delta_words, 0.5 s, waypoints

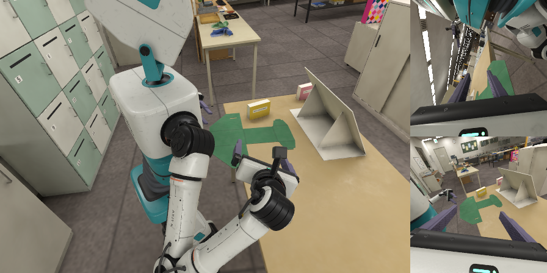R 116 462 448, 13 38 91, 90 33 -27, 128. L -58 659 921, 48 8 -88, -45 88 -16, 50. Base. Camera 776, -7 65 76, 99 11 0

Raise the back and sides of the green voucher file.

R right 0 L left 38 down 115 away 4 tipaway 9 cw 3 tipright 28 B500500500
